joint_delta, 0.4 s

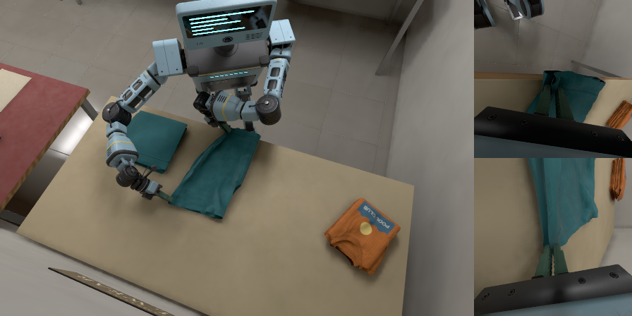R joints 77 60 -48 81 -71 59 -149, 604 -348 28, 37 65 -66, 33 58 75, 6. L joints 117 -16 -103 107 86 -109 95, 290 -41 28, 25 44 -86, 42 75 51, 11. Torso joints 363. Base. Camera 1068 -86 1239, -45 5 -89, 16 99 -3

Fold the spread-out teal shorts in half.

R502501501502500501502510 L501500502501502499500504
